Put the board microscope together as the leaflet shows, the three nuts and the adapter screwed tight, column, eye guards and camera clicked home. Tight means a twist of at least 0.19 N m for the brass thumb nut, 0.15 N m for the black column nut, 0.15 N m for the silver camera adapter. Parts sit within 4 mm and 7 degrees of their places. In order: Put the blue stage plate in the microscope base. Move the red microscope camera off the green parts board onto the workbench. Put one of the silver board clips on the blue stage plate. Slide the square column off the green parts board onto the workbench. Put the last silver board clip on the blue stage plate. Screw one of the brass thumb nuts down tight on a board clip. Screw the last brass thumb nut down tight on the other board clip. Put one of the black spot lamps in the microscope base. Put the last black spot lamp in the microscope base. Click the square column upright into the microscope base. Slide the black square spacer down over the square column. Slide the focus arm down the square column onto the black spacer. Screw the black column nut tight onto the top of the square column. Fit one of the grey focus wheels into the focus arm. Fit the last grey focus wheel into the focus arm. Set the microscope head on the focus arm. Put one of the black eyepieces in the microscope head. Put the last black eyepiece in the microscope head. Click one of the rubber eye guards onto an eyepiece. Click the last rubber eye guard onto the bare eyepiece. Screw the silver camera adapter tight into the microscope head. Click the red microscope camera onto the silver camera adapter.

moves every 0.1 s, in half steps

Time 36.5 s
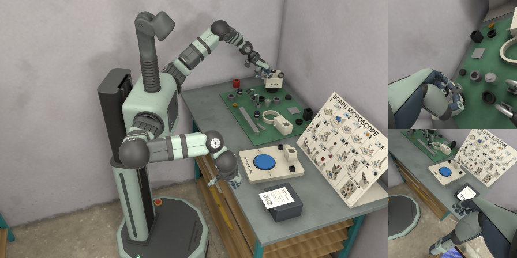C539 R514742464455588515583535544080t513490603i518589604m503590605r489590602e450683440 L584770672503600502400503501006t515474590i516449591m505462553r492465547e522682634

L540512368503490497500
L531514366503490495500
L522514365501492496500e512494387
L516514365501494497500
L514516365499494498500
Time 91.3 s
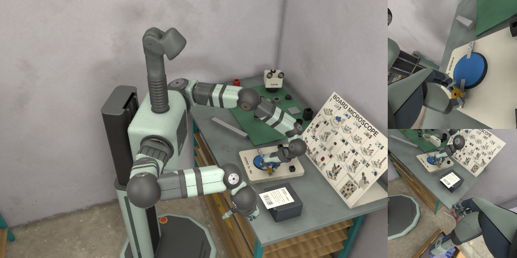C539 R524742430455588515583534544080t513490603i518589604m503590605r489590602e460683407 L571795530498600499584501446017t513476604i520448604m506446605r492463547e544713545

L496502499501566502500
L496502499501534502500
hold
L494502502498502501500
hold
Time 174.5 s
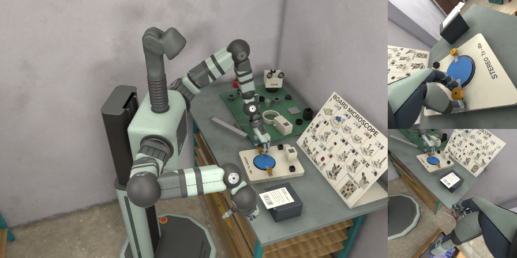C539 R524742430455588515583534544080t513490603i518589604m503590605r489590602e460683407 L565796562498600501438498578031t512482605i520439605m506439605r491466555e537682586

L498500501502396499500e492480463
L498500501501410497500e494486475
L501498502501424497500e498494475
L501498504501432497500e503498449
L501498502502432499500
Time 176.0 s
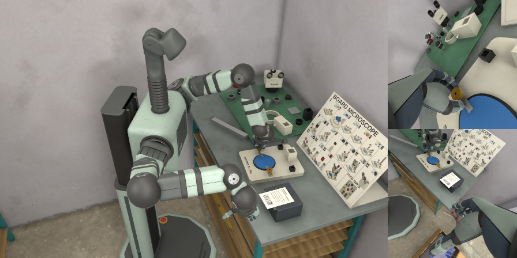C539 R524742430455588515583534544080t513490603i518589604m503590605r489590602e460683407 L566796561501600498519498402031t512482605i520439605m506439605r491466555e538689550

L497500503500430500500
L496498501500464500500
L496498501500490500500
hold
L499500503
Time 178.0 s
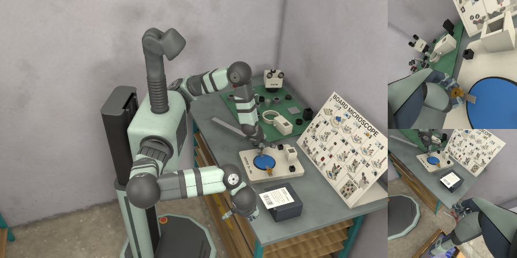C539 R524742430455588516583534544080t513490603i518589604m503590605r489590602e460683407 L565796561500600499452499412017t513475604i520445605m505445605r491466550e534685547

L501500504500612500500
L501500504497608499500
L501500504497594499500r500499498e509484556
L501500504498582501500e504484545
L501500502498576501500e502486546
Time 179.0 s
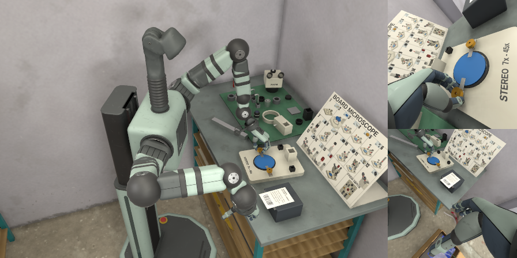C539 R524742430455588515583534544080t513490603i518589604m503590605r489590602e460683407 L565796562498600500409499541017t513475604i520445605m504446605r491464547e536679583

L502500499497592499500
L502500499497602499500
L502500499498610501500t500476491m500509496
L501500497500614500500
L499498498500616500500e532536456
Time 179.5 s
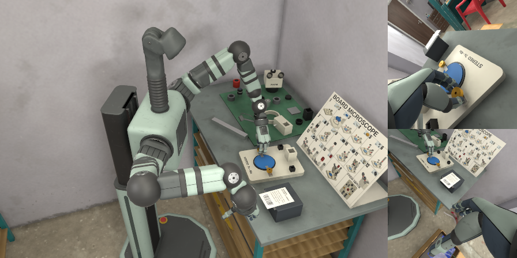C539 R524742430455588515583534544080t513490603i518589604m503590605r489590602e460683407 L565796562500600501491499600017t513475604i520446605m504446605r491464547e538686590

L499498498500614500500
L499500498500614500500
L499500498501614502500
L499500498501614502500
L497500499500614500500
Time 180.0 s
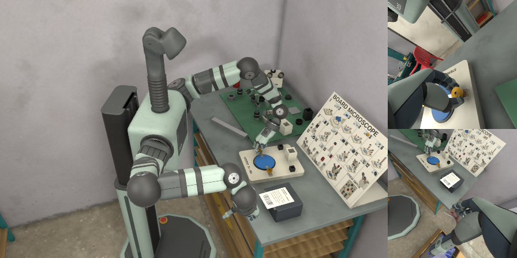C539 R524742430455588515583535544080t513490603i518589604m503590605r489590602e460683407 L566796562501600500583499556017t512475604i520445605m504445605r491464547e545696575

L497500499500614500500
L497500499503614501500
L497500499503608501500
L496500499503592501500
L496500501503568501500
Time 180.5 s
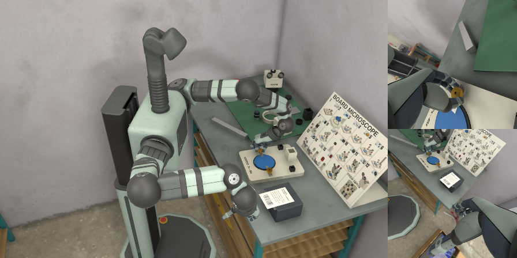C539 R524742430455588515583534544080t513490603i518589604m503590605r489590602e460683407 L566796561501600500594499466017t512474604i520445605m504445605r491464547e542703546

L496500501500536500500
L496500501500512500500
hold
hold
L496500501502496499500t501485495i499508498m501507498
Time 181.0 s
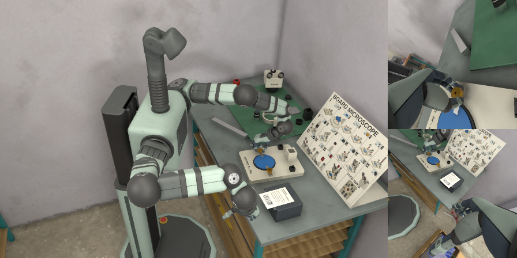C539 R524742430455588515583534544080t513490603i518589604m503590605r489590602e460683407 L566796561501600499590499457017t512474604i520445605m504445605r491464547e540704540

L496500501502490499500t500496499i500502499m500502499
L496500501502476499500t500501500i500499500m499500500
L498500501502458499500m499499500
L499500503500428500500i499499500
L499500503500400500500t501500500i500499500m500498500
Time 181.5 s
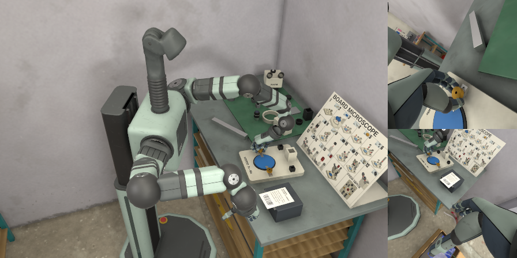C539 R524742430455588516583534544080t513490603i518589604m503590605r489590602e460683407 L566796561501600500600499500021t511477605i520443605m504444605r491464547e544702552

L499500504500388500500t501503500i500496500m500496500
L497498503500386500500t501507500i500494500m501495500r500501503
L496498501500388500500t501506500m501497500r500501504
L498498501500388500500t501503500i499499500r500501504
L498498501502388499500r500501505
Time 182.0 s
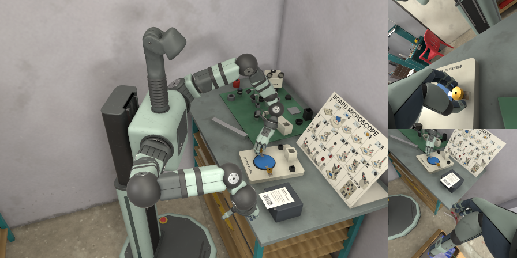C539 R524742430455588516583534544080t513490603i518589604m503590605r489590602e460683407 L566796561500600501548499588031t513483605i520438605m505439605r491465551e544694579

L498498501502388499500
L498500501499388498500i500501500r500501503
L498500501499388498500
L499498503502388499500
L501498502502388499500
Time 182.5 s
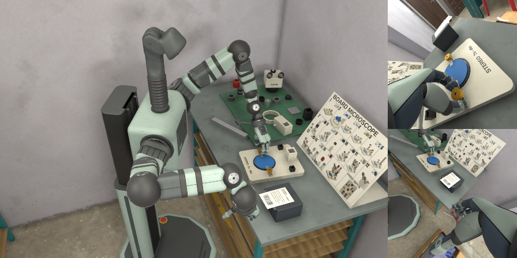C539 R524742430455588515583535544080t513490603i518589604m503590605r489590602e460683407 L565796562498600501446499584031t513483605i520439605m505439605r491467555e538684588

L500498500502392499500
L500500500502396499500e495480464
L500500500501410497500e496488474
L501498502501426497500e499492463
L501498504502434499500
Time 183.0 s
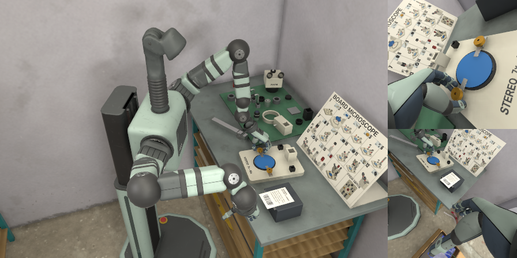C539 R524742430455588515583535544080t513490603i518589604m503590605r489590602e460683407 L565796562498600500401498516031t513483605i520439605m505439605r491467555e536679581

L501498502502434499500
L499498498501432497500
L500498500502432499500e496514409
L499500503500428500500e501518443
L499500504500410500500
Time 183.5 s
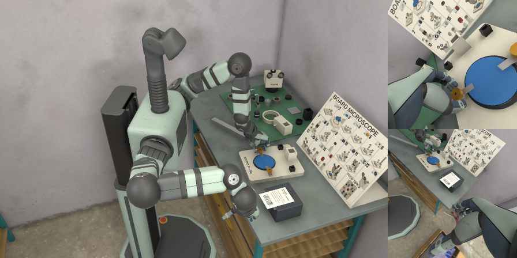C539 R524742430455588516583534544080t513490603i518589604m503590605r489590602e460683407 L565796561499600499408498460031t513483605i520439605m505439605r491467555e535680556

L499502504502394499500
L500498500502388499500
L498498501502386499500
L499500503502386499500
L499502503500390500500
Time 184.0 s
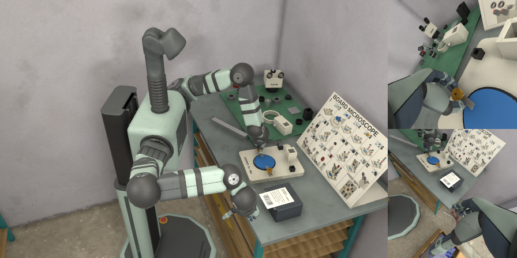C539 R524742430455588516583534544080t513490603i518589604m503590605r489590602e460683407 L566796561500600499498499400031t513483605i520439605m505439605r491467555e537687550

L496500501500406500500
L496498501500428500500
L496498501500460500500
hold
hold
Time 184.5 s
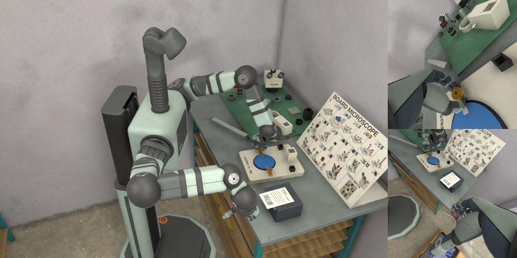C539 R524742430455588515583534544080t513490603i518589604m503590605r489590602e460683407 L565796561501600499541499409031t513483605i520439605m505439605r491467555e541693554

L499500503
L499500503500500500500t500498500i500501500m500501500
Lt500495500i500505500m500505500
L499500503500502500500t500495500
Lt500495500i500505500m500505500
L499498503500502500500t500495500i500505500m500505500
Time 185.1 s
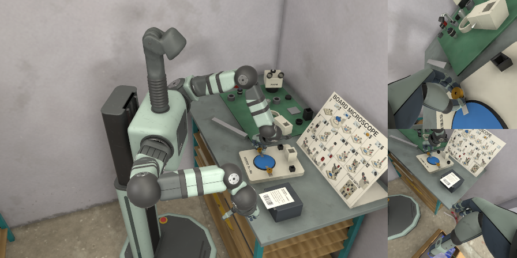C539 R524742430455588516583534544080t513490603i518589604m503590605r489590602e460683407 L565796561501600499541499409022t513478605i520443605m505444605r491467555e541693554

L499498503500504500500t500500499i500501500m501500500
Lt500491497i499504498m500504498
L499500503500502500500t501482494i499508497m500508496r500500498
L499500503500506500500t502476491i499511496m499511495
L499498503500524500500t502478492r500500497
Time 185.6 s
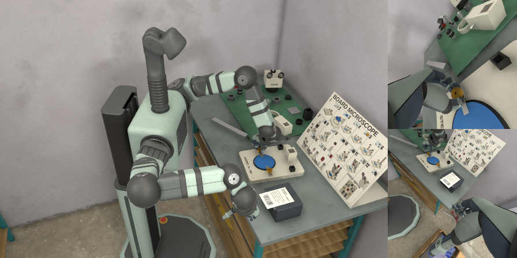C539 R524742430455588516583534544080t513490603i518589604m503590605r489590602e460683407 L565796561500600500537500407018t512476604i520445605m505445605r491467554e541693553

L499498503500548500500t503478492i498511497m500510496
L499498504500578500500r500500498
L499498504499602498500r500500498
L499498504497610499500r500500498e477466493
L501498504498612501500
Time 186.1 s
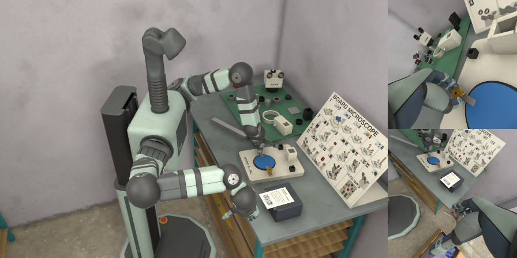C539 R524742430455588516583534544080t513490603i518589604m503590605r489590602e460683407 L565796561500600500473500404017t514476604i520446605m505446604r491467551e535685549

L501500504500612500500r500499498
L501500502499608498500
L501498502498596501500
L501500502498582501500t500478492m500508497r500499499e504482553
L501500502498576501500e498484539
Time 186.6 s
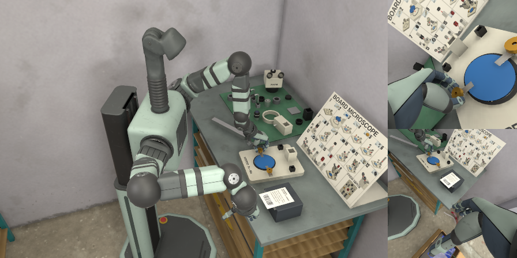C539 R524742430455588515583534544080t513490603i518589604m503590605r489590602e460683407 L565796562499600500403499475017t514476604i520446605m505447604r491465548e535680558

L498500501498572501500e502490546
L500500500497568499500r500499499
L500498500497568499500
L501498502498574501500
L500498500498584501500
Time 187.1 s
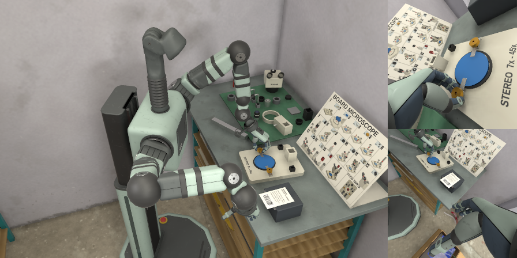C539 R524742430455588515583534544080t513490603i518589604m503590605r489590602e460683407 L565796562499600500408499540017t514475604i520445605m505446605r491464547e536679580

L500498500497592499500
L500498500497602499500
L499498498500610500500
L499498498500614500500e523530480
L499498498500614500500e531538459
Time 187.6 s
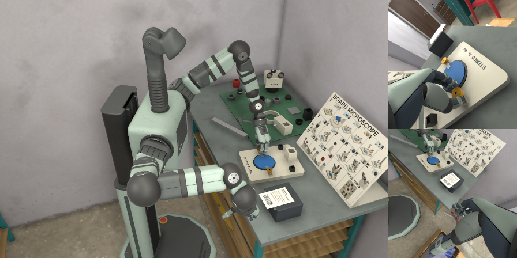C539 R524742430455588515583534544080t513490603i518589604m503590605r489590602e460683407 L565796562500600500479500598017t514476604i520445605m505446605r491464547e539686589

L499498498500614500500
L497498499500614500500
L498498501500614500500
L498498501501614502500
L498498501503612501500t499479492m500509496
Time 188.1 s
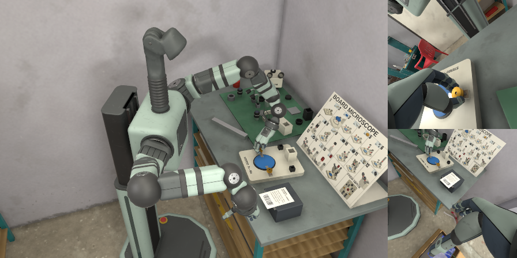C539 R524742430455588515583535544080t513490603i518589604m503590605r489590602e460683407 L566796562500600500576500565017t514475604i520445605m505446605r491464547e546696574

L498500501500612500500
L496500501500612500500
L497498503500608500500
L497498503500590500500
L499498503500568500500
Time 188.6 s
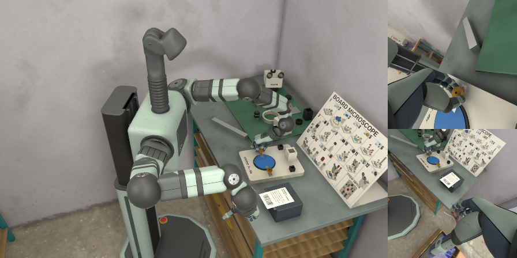C539 R524743430455588516583534544080t513490603i518589604m503590605r489590602e460683407 L566796561501600500598500479017t516475604i519445605m505446605r491464547e542704546

L499498504500538500500t495480492i499512496
hold
Lt492480492
hold
Lt496486496i499509498m500506498
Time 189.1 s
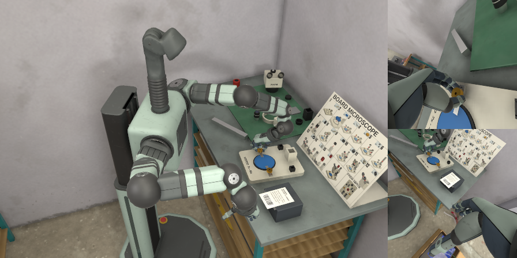C539 R524742430455588515583534544080t513490603i518589604m503590605r489590602e460683407 L566796562500600500590500457016t515475604i520446605m505445605r491464547e540705539

L496500499500498500500t500496499i500501500m500503499
L496500499500492500500t503501500i500498501m500501500
L498500501499478498500i500497500
L498500501499462498500t501500500m500500499
L499500503500436500500t500501500i499498500
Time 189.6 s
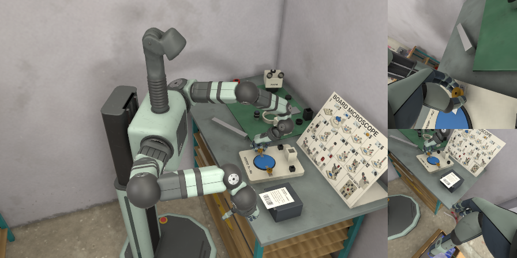C539 R524742430455588516583534544080t513490603i518589604m503590605r489590602e460683407 L565796561501600501596499472021t518477604i520443605m505444605r491464547e542704545

L499500504498414501500t500503500i500496500m500497500
L499498504497406499500t498505500i500496500m500495500r500501503
L496498501499406498500t497505500m500494501r500501504
L496498499500406500500t496503500i500499500m500497500r500501504
L498498501500404500500r500501505
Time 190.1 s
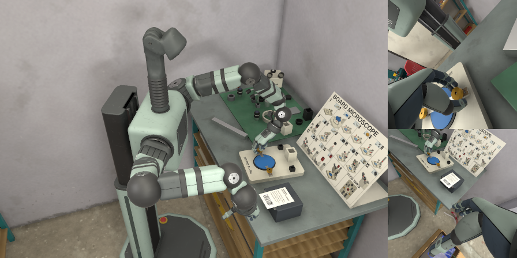C539 R524742430455588515583534544080t513490603i518589604m503590605r489590602e460683407 L565796562501600501584499555031t515482604i520439605m505439605r491465551e546698571

L498498501500404500500t498500500
L498498501500410500500r500501503
L499498503500424500500
L499500503502442499500r500500501
L496500501502468499500
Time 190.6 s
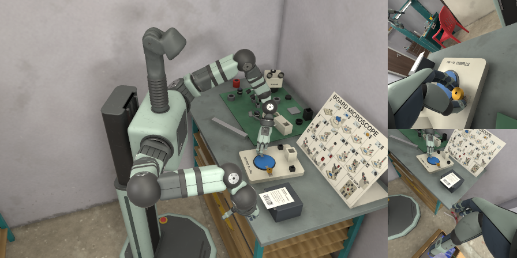C539 R524742430455588515583534544080t513490603i518589604m503590605r489590602e460683407 L566796562500600501522499597031t513482604i520439605m505439605r491466555e542690582

hold
hold
hold
L501498502497502499500t500498500i500502500m500501500
L501498504497502497500t500495500i500505500m500504500
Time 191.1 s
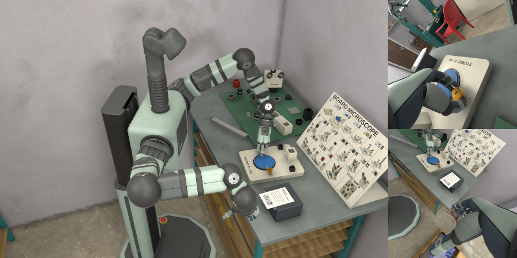C539 R524742430455588515583534544080t513490603i518589604m503590605r489590602e460683407 L565796562500600501518499598031t513482604i520439605m505439605r491466555e542690583

hold
L497500503498502501500t499496500i500505500m501504500
L498500501t499496500i500501500m501504500
L498500501500502500500m500504500
Lt500501500m500504500
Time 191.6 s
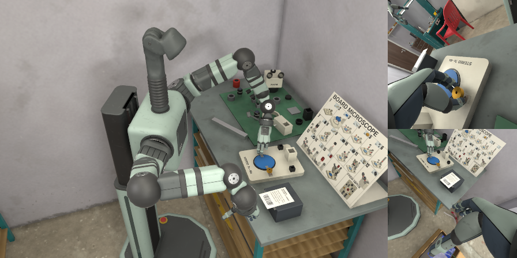C539 R524742430455588515583534544080t513490603i518589604m503590605r489590602e460683407 L566796562501600499520500598021t513477605i520443606m506444605r491466555e542690583

Lt500495499i500505499m500501500
L499500503500502500500t501485495i499510497m500506497r500500498
L499500503500504500500t502480494i499511497m499507497
L499500503500506500500t502482494m499507497r500500497
L499498504499510498500m500508497
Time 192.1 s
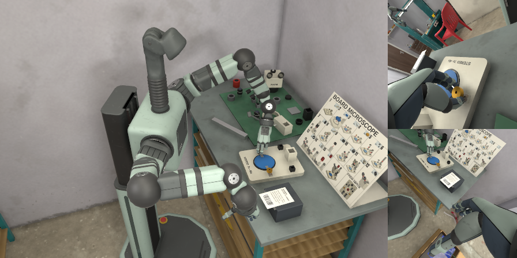C539 R524742430455588515583534544080t513490603i518589604m503590605r489590602e460683407 L566796562501600500523500597018t513475604i520444605m505446605r491466553e542690583

L499498504499524498500i498511497r500500498
L499500504500536500500r500500498
L499500504500550500500t501481493i498513496m500509496r500500498
L498500507500562500500t501479492i498515495m499510496r500500498
L498500507501568502500t501477491i498517494r500499498
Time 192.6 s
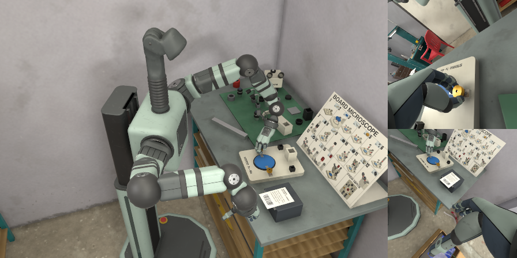C539 R524743430455588516583534544080t513490603i518589604m503590605r489590602e460683407 L567796562501600499562500578016t515473604i519442606m504448604r491466550e545695579

L498500507501568502500t500478491i498519494m500509496r500499498
L497500505500568500500t498478491r500499498
L497500505500566500500t496479491m501510496
L498500507500558500500
L497498509502546499500i498520493m501507497r500499499
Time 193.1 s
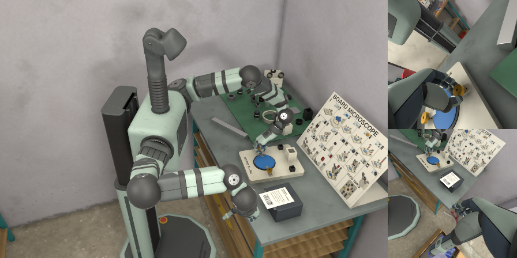C539 R524743430455588516583534544080t513490603i518589604m503590605r489590602e460683407 L567796560500600498593501536013t512471603i520442606m504450604r491465547e547701568

L496498514502526499500
Lt503482493i498522493
Lt507484494i497523492m500504498
hold
Lt509484494
L498500513t505492498i498511497m500501500
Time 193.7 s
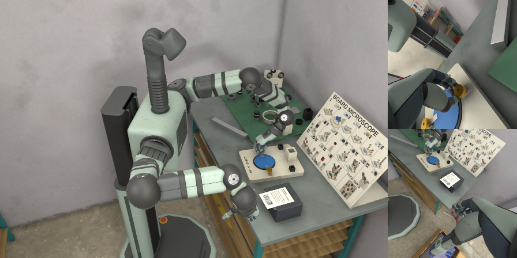C539 R524742430455588516583534544080t513490603i518589604m503590605r489590602e460683407 L566796560500600498597500525005t507467602i520444606m505454602r491464547e547702565

L496500514503496501500t500500499i500499500m500499500
L494500514t500500499
L494500513502502499500t500500499i501499500m500498500
L494498513502504499500t501500500i500499500
Lt501501500m501497500
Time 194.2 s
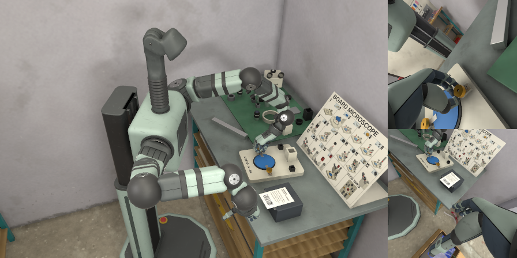C539 R525743430455588516583534544080t513490603i518589604m503590605r489590602e460683407 L566796561501600498597500525009t506469601i520441606m505453602r491464547e547701564

Lt501505501i500496500m501493501
Lt505511502i500494499m501486502r500501504
Lt507513502i500496499m501483503r500502505
Lt505509502i500500499m501484503r500502506
Lt503504501i500502500m500495501r500501505
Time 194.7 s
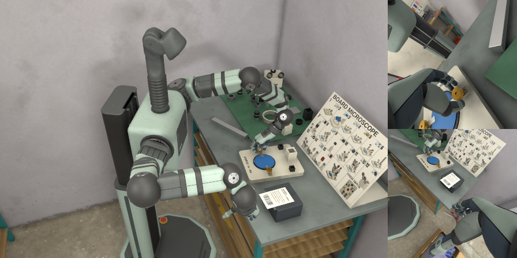C539 R524742430455588515583534544080t513490603i518589604m503590605r489590602e460683407 L566796562500600499597500525030t511480603i520437605m506438604r491466551e546701564

L499500498500498500500i500502500m499502500
L499500498500492500500m499505500r500500502
L498500501500478500500
L497498503500464500500
L497498503500438500500
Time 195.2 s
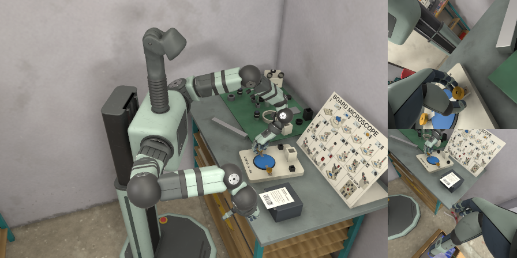C539 R524742430455588516583534544080t513490603i518589604m503590605r489590602e460683407 L566796562500600499592500540031t513483604i520439605m505439605r491466555e547700568

L499498503500414500500
L499498503500404500500
L498498501502406499500
L496498501502420499500
L496498501499438498500
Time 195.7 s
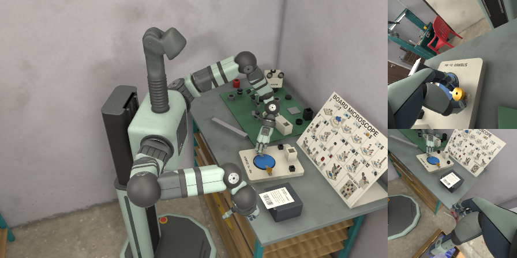C539 R524742430455588515583534544080t513490603i518589604m503590605r489590602e460683407 L566796562500600500533500594031t513483604i520439605m505439605r491466555e543691581

L498498501499466498500
hold
hold
hold
hold
